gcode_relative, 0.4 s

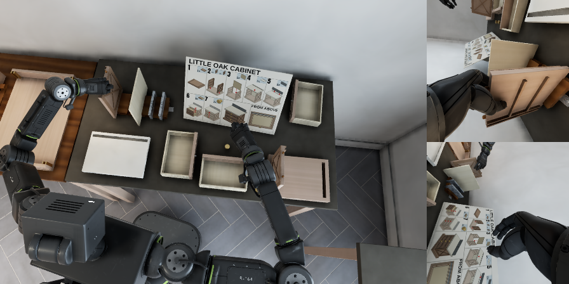R 523 -268 1186, 70 0 -71, 35 87 35, 21, tips 13 22 105, 19 56 105, 5 56 105, -9 34 56, -18 33 50. L 596 317 1055, 63 13 -77, -20 98 0, 7, tips 13 -28 104, 20 -47 105, 5 -47 104, -8 -34 52, -17 -33 48. Base. Camera 152 -279 2087, 32 9 -94, 30 -95 1

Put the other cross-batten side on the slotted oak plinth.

T1 G91 G1 X0.0 Y0.0 Z0.0 A0.0 B0.0 C0.0 S21.3
T2 G91 G1 X-6.2 Y-11.8 Z59.8 A0.0 B0.0 C0.2 S0.0
T2 M100 (ring) 0.1 0.2 -1.1
T2 M100 (little) -0.6 0.0 -2.1
